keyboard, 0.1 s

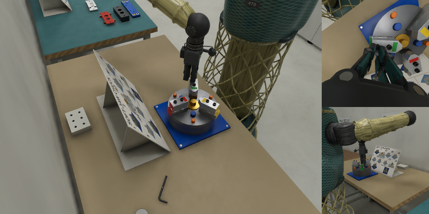R 129 666 741, 0 100 -1, -32 -1 -95, 11. Base. Camera 832, 1 76 65, 100 -1 0

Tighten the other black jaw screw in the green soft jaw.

> d2 f1 w3 e10 x11
